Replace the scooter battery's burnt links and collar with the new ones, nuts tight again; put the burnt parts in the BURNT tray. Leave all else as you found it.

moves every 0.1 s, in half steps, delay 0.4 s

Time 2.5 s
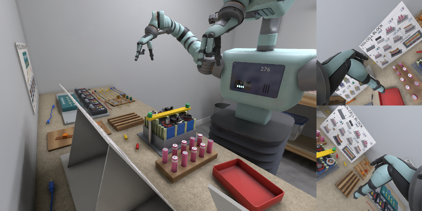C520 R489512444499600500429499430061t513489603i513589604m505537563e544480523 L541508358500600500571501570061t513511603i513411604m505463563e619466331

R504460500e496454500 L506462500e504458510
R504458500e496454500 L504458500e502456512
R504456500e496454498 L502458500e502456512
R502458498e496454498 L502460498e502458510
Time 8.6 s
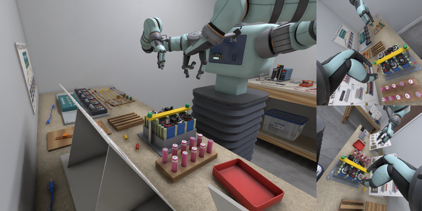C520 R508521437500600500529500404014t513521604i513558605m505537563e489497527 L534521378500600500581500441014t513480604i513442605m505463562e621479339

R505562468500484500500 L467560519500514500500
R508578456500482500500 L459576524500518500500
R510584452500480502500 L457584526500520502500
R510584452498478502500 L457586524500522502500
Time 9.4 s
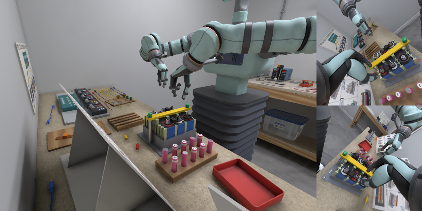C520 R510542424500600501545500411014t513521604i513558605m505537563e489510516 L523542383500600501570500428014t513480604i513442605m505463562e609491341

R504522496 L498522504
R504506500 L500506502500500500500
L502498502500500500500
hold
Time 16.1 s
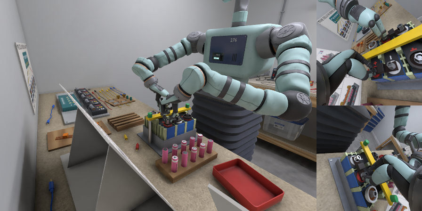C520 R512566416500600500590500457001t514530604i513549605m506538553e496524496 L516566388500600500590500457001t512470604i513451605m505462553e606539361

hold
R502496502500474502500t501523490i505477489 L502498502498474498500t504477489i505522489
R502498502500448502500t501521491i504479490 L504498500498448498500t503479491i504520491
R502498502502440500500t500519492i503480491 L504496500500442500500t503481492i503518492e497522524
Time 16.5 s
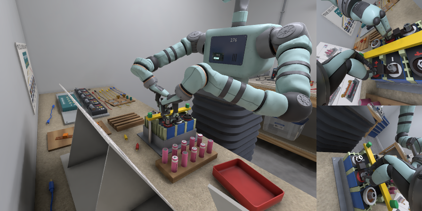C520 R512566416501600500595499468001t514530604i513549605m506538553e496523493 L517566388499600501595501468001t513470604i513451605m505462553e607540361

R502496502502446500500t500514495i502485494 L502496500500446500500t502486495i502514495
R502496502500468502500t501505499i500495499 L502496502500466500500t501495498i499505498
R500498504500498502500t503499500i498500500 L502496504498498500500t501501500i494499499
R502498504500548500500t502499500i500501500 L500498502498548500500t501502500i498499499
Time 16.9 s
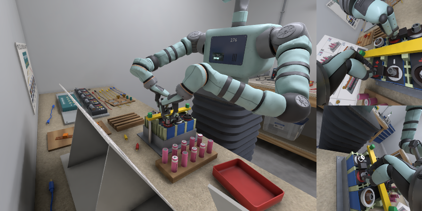C520 R512566416500600500599500487001t514530604i513549605m506538553e496521488 L517566388500600500599500487001t514470604i513450605m505462553e607542362

R502498502500592500500t502498500i500501500 L500498500500590498500t501502500i499499500e501464464
R500498502500610502500t502498500i500502500 L500496500500608500500t500502500i499499500
R500498504498614500500t502497499i500504499e497534592 L500496502502612500500t500504500i499497500e467464483
R502496504498614500500 L500496502502612500500t500504500i500497500
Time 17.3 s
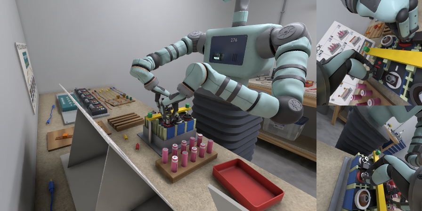C520 R512565416500600500599500511003t512529604i513551606m506538553e498519482 L517565388500600500599500510002t513470604i514449605m505462553e606545366

R502496504498614500500t500498500i499502500m500500502e504520568 L500496502502612502500t500502500
R502496502498612500500t499498501m500499505 L502494502502610500500t500502500i500499500m500500503
R502496500498612500500t499501501m500499509e517530525 L502496502500612500500t499498500i500502500m500501510
R502496500498612500500t499504501i500495500 L500496500500612500500t499496500i500504500
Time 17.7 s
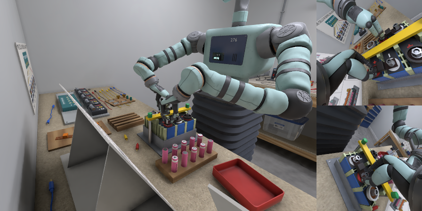C520 R512566416499600501579501439007t514526604i513553605m506538553e495525500 L517566387501600499579499439007t513474604i513446605m505462553e603537360

R502496500498604500500 L500494500500602500500i500504500
R502496500498564502500t500505500i501494500 L502494502500562500500i500504500
Rt500503499i500497499 Lt500497500
R506498502t501508498i501493498m500500499 L506498502498502500500i500499500
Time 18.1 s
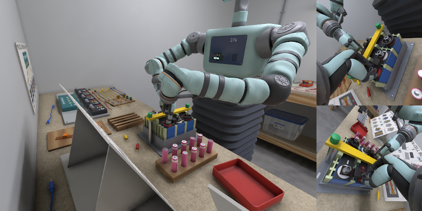C520 R512566417500600502505502400010t513524604i513555605m506537558e497530511 L516566388500600500505500400010t513476604i513444605m505463556e587527363

R506498500500492500500t501513495i502488495m500500497 L504498500498494500500i501503499
R504498500500454500500t502516494i503484494 L504498500498454500500t501492497i501509497m500500498
R502498502502410500500m500500497e475464523 L504498502498410500500t502487495i503515495m500500497
R502496500500392500500m500500497 L504498500500390500500t502486495i502515495e587558459
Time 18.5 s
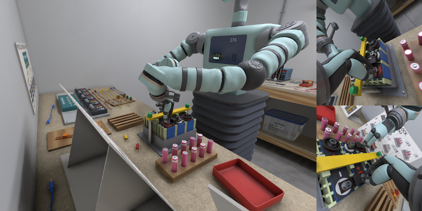C520 R511565417500600500456500410004t513527605i513551606m506537562e501535508 L516565388500600501458501409004t512472604i513448605m505463563e575519370

R502496500500388498500 L504496498502386502500t503485495m500500497
R502496500500388498500m500500497e487474460 L504496498500386502500
R502496500498388498500i502484494 L504498500500388502500m500500497
R504496500498386500500 L504498500500388502500t504486495e560536496
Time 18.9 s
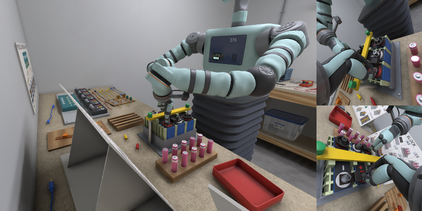C520 R512566417500600501491501400001t513530604i514550605m506537559e498531511 L516566388501600499491499400002t512472604i513451605m505463561e583524365

R504496500500386500500m500500498 L504498500502386502500
R504496500500386500500 L504498502502386502500i503515494m500500498e521536521
R504494500500396500500t501511497i502488496 L504496502500396502500t503490497i502511496
R504494502500438500500t500504499i501496499m500500501 L502496502500436504500t501497499i501504499m500500499
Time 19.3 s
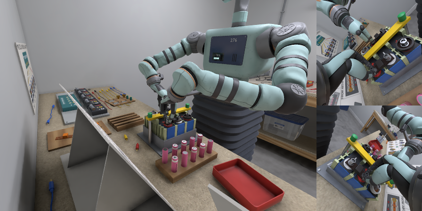C520 R512566417500600500569500428001t513530604i514550605m506537556e495525504 L516566387501600499569498428001t511470604i513450605m505463558e601534359

R502496502500488502500t499500500i500501500 L502496504498486502500t499501500i499500500m500500501
R502498504502546502500t499499500i500502500 L502498504498544500500t499501500i499498500
R502498504502592500500t499499500i499502500 L502498502500590500500t500502500e503468470
R502496502500608500500t500498500i500502500 L500496502502608500500t500502500i500498500
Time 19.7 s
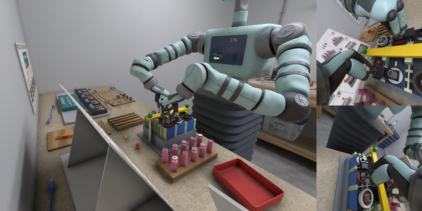C520 R512566416500600500600500495001t514530604i513550605m506537554e496518484 L517566387501600500600499494001t512470604i514450605m506463556e606541362

R500498502498612502500t501497499i500503500e495530588 L500496502502610500500t500503500i500497500e466466487
R500498502498612500500 L500494500500610500500
R502496502498612500500m500500501e502516568 L500494502502612500500
R502496502498612500500t500499500i500502500m500500502 L500496502502612500500t501502500m500500502
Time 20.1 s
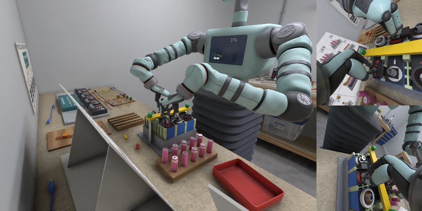C520 R512566416500600501597501477005t513527605i513552605m506537555e495520491 L517566387501600499597499477004t512472604i513447606m506463557e607539360

R502498502498612500500t499501501i500497500m499499507e513526526 L502496502502610502500t501498501i500504500m500501506
R504498502498612500500t499503501i500495500 L502496502500610500500t501496501i500506500
R504496500498604500500t499504501 L500496502498604500500
R502494500498562502500t500505500i500495500 L502494502500562500500t500498500i500503500
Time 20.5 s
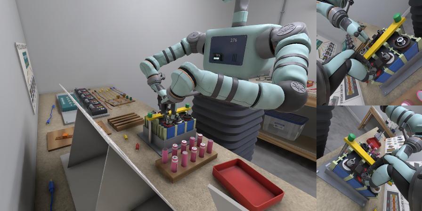C520 R512566416499600501546502411009t514524604i513554605m506537556e494525508 L516566387501600499547499412008t511475604i513445606m506463557e596530359

R504496500500520502500t501502499i500497499 Lt501494498i501507498m500500499
R506498500500504500500t501508497i501492497m500500498 L504496500498502500500t501488495i502513495m500500497
R504498500500494500500t501508497i501491497m500500497 L504496500498494500500t502484494i503516493
R504498502502452500500t501506498i501493498 L504496500498454500500m500500497
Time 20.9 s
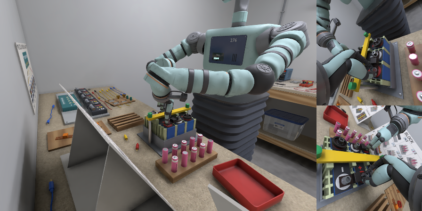C520 R512566417501600500465501406005t512527605i513551606m505536562e498531509 L516566388500600500466500406004t512473605i513448606m506464562e577520368

R504496502502410500500m500500497 L504496500498410500500t503484495i503516494m500500497
R504496500500392500500i502492497e478460509 L504496498500390502500e586554455
R502496500498388500500t501507498i502490496m500500497 L504496498502386502500t503484494m500500497
R502496500498388498500t500509498i502488496 L506496500502386502500
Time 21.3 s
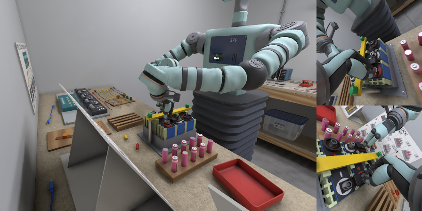C520 R512566417500600500458500409002t512528604i513549605m505536561e499532508 L516566388500600500459500409001t512471604i513450605m506464560e576519369

R502496500500388498500t501511497i502487496m500500497e498488438 L506498500500388502500e573538481
R504496500500386500500t501512496i502486495 L504498500500388502500m500500498
R504496502500386500500t501514495i503484494m500500498 L504496502500388502500e538530505
R504496502500386500500m500500498 L504496502500388502500
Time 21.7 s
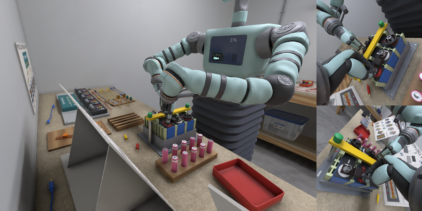C520 R512566417499600501533501406002t513528604i514550605m505537558e494524510 L516565387501600499534499406001t512470604i514450605m506464557e593529360

R504496502500396500500t501510496i502488495 L502496502502394502500t503489496i501513495m500500499
R502496502500438500500t501503499i499496498m500500501 L502496504500436504500t501496499i500504499m500499500
R502496502500488500500t501500500i498501500 L502496504500486502500t499500500i500499500m500500501
R500496504500546502500t501499500i499502500 L502496504500544500500t500501500i501498500e505486486
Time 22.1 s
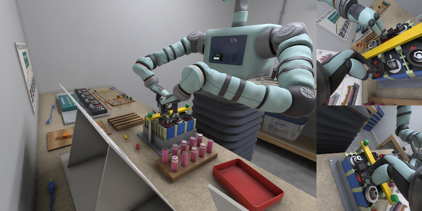C520 R512566416499600500593501464001t513529604i514549605m505537555e494520494 L517566387501600499593499463001t511470604i514450606m506463555e606536358

R500496504500592502500t500499500i499502500 L500498502500590500500t500501500i500498500
R500498502500610500500t500498500i499502500 L500496502500608500500t500502500i500498500e487464476
R500498502500614500500t500497500i499504500 L500494500500610500500t500505500i499496500m500500501
R500498504498614500500t501497500 L500496500502610500500t501505500m500500504
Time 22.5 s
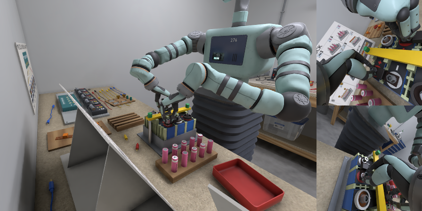C520 R512565416500600500599500511003t512528604i514550605m505537555e496517482 L517565387500600500599500510002t511471604i514449606m506463554e606540361

R500496502498612500500t501498500m500500502e500512568 L500496502502612500500i499498499m500500505e431470519
R502496502498612500500m500499503 L500494502502612502500m500500505
R504496502498612500500t500503500i500497500m500500507e513526524 L500494502500612502500t501497500i500504500m499500504
R504496502498612500500t500505500i500495500 L502496502500610500500t501495500i500504500
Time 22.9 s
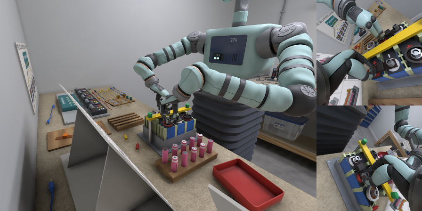C520 R512566416499600501579502439007t512525604i513553605m505537556e493521500 L517566387501600499579499439006t511474604i514446606m506463555e604533356

R502496500496604502500i501494500 L502496502500604500500i500504500
R502496498496564502500t500504500i501494500 L500496502498564500500t500496500i500505500
Rt500500501i500497500 Lt500497500i500501500
R504496500500504500500t501506498i501494498m500500499 L504496500t500499500
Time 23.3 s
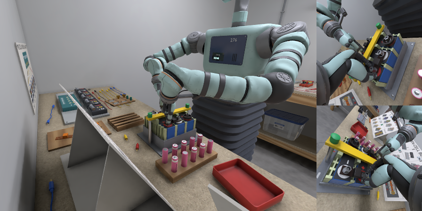C520 R512566417500600502505502400009t513524604i513555606m505536559e494524511 L516565387500600500506500400010t512477604i513444605m506464561e587525362

Rt502512496i502489495m500500497 Lt501495499i501507498m500500499
Rt502516494i503485493 L504498500500500500500t501489496i502513495m500500497
Ri502486494m500500497 Lt502486495i503516494
Rt502516494i502485494m500500497 Lm500500497
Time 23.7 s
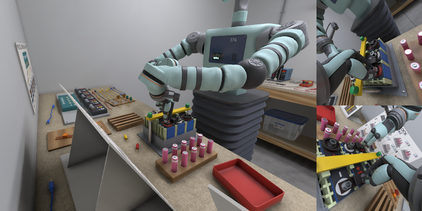C520 R511565417500600500456500410004t512527605i513550606m505537563e497530508 L516565388500600500457500410003t513472604i513448606m505464562e575518370

Lt502486495i502515495m500500497
R506496500m500500497 L506498500i501515494
Lm500500497
hold
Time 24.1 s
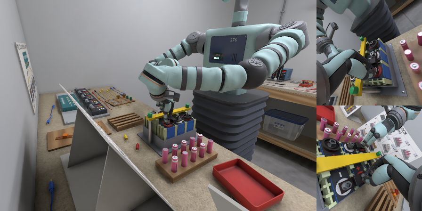C520 R511565417500600500456500410002t513528604i515548605m505537560e497530508 L516565388500600500457500410001t513470604i513449605m505464561e575518370

Rt503515495m500500498
Lt503485495m501500498
R504496500502474500500 L504496498500474500500
R506498500502428500500t504515495m500501498 L504498498500430500500
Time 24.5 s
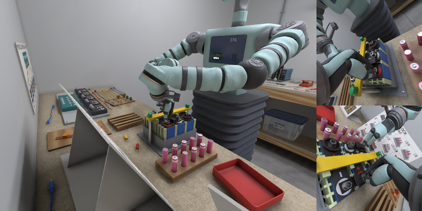C520 R512565417500600500456500410001t512529604i515549605m505537556e497530508 L516565388500600500457500410001t512470604i513450605m505463556e576518370

R506498500500398500500 L506498498500398500500m500499498
R504496500500390500500e482464499 L506498498500388500500
R502496498500388500500 L506498498500388502500
R502496498500386500500 L506498498500388502500e579538475
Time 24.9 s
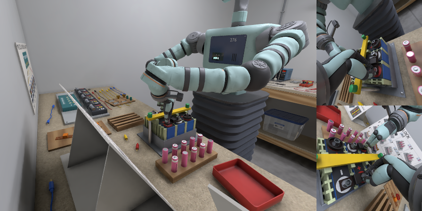C520 R512566417500600501471501404001t512529604i515549605m505537555e497529508 L516565388500600500472500404001t512470604i513450605m506463554e577519368

R504496500500386498500 L504498498500388502500
R504496500500386498500 L504498500500388502500e550528494
R504496500500386500500 L504498500502388502500
R504496502500388500500 L504498500502388502500e507536524
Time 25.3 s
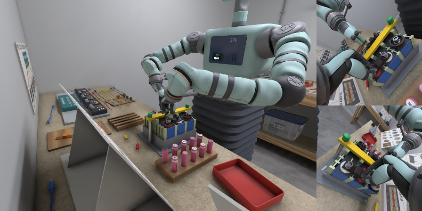C520 R512566416499600501552501415002t513529604i515549605m505538553e493521508 L516565387501600499553499415001t512470604i513450605m506462553e596528358

R504496502500414500500t501508497i500492497 L504496502500412502500t501493498i501508498
R502496502500462500500t499500500i500500501 L502496502t499500500i500500501
R502496502500516500500t499499500i500501500 L502498502498518500500t499501500i500499500
R502496502500568502500t499499500i500501500 L502498502498570500500t499501500i500499500
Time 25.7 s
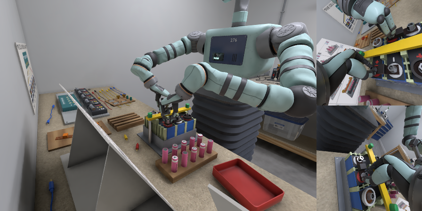C520 R512565416500600500599501485002t514529604i515549605m505538553e494518491 L517565387501600500599499484001t513469604i513449605m506462553e606534356

R500498502500596502500t500499499i500502499 L500498502500602500500t500502500i500499499
R500498502500604500500t500498500i500503500 L500496500500612500500t500503500i500498499e480468487
R500498504500606500500t501497500i501504500 L500496500502612500500t500504500i500497499
R502498504498606500500t501497500e497512574 L500496502502612500500t500502500
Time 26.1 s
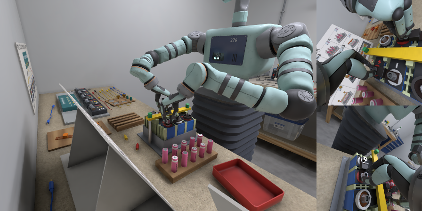C520 R512565416500600500600500498005t514527605i515550606m505538553e495516483 L517565387501600500600499496003t513471604i513447606m506462553e606537359

R502496504498604500500t500498500i499502500m500499502 L500494502502612502500
R502496502498604500500m500499505e501510540 L502494504502612500500t500502500i500501500m500501502
R502498502498604500500t499505500i498496500m500499509 L502496504500612500500t500495500i500504500m499501510
R502496500498604500500 L500496502500612500500t500496500i500509501
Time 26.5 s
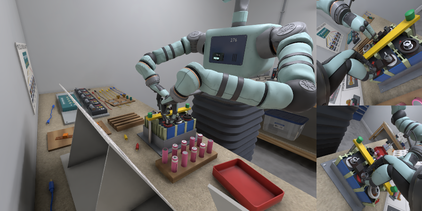C520 R512566416499600502569502427009t514524604i515554606m505538553e492518501 L517566387501600499564499423008t512474604i513444605m506462553e602530355

R502494500498580500500i499495500 L500494500500586500500i500503500
R502496500498536502500i500495500 L502496502498538500500t500497500i500503500
R504496500500508502500t500503499i500495498 L506498502498508500500t501495499i501506498m501500500
R504498500500502500500t501509497i502490496m500500498 L506496500498502500500t501489496i502511496m500500497
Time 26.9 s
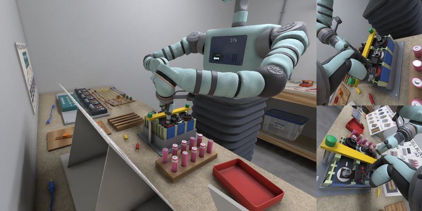C520 R512566417500600502496502400008t513525604i514553606m505536560e493521510 L517566387500600500483500401006t512473604i513445605m505464558e584522362

R504498500500478500500t502515495i503485494m500500497 L504496500498476500500
R504496500500434500500 L502498500500428500500t501494498i501505498m500500497
R504496500500404500500t501515495i502486494m500500497e486466505 L504498500500396500500t502493498i501507498m500500497
R504496500500396500500i501485494m500500497 L504496498500388500500t502491497i501508497
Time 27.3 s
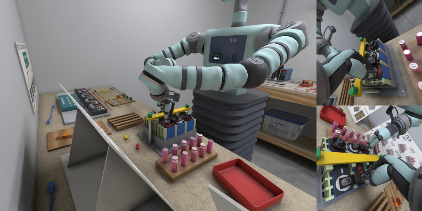C520 R512565417500600500470500405004t513527604i513550606m505537562e494525509 L516565387500600500456500410002t512471605i513449605m505464562e576517369

R502496500500396500500t502514495 L504496498500388502500t502489496i501510497m500500497e587544465
R502496500500396500500m500500497 L504498500500386502500t502488496i501512496
R502496500500394500500 L502496500500386502500t502487495i502514495m500500497
R502496500500394498500 L502496500500388502500t502487495i502515494e550522490
